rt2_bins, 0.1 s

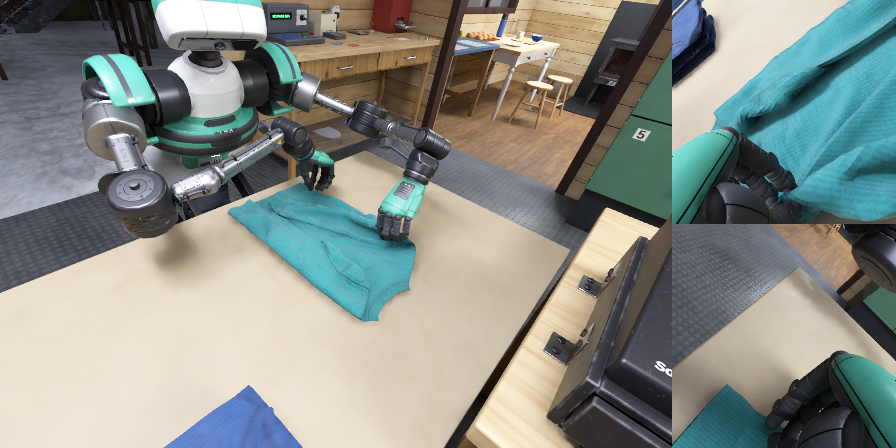R 337 144 835, 1 3 -100, -12 99 3, 0, tips 14 40 123, 22 54 126, 3 54 126, -13 55 122, -27 56 110. L 608 138 839, 0 7 -100, -10 99 7, 0, tips 18 -45 122, 23 -58 127, 3 -52 124, -13 -49 122, -28 -51 109. Base. Camera 924 -430 1331, -51 61 -61, 71 69 9

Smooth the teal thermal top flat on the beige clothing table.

0 129 128 128 127 128 130 220 128 124 128 127 132 128 128 133 128 128 132 128 128 132 128 128 128 128 128 128 128 255 128 128 128 128 128 128 128 128 128 128 128 128 128 128 128 128 128 128
